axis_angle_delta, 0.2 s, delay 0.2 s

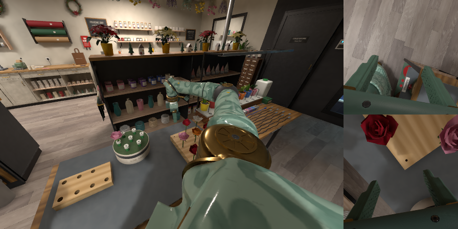R 319 -650 206, -8 -4 -100, -49 87 1, 71. L 364 256 332, 18 30 -94, 85 -52 0, 71. Base. Head -66 32. Camera 80 -82 617, 35 -77 -54, -91 -41 0

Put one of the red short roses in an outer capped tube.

right position: -5.4 -5.5 -0.5; rotation: 0.00 0.02 -1.00 14.1; gripper: 7.4
left position: 0.0 0.0 0.0; rotation: 0.01 0.82 -0.58 0.1
base: 0.0 0.0 0.0
head: 0.1 0.0
